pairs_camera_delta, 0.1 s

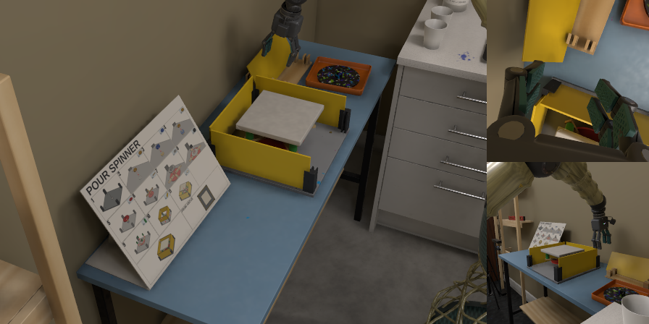R 113 -343 1973, -18 70 69, 89 41 -18, 74. Base. Camera 1173, -1 -77 -64

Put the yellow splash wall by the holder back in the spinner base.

position x=-5 y=-36 z=+45 rotation rx=-1.5 ry=+2.3 rz=-2.7
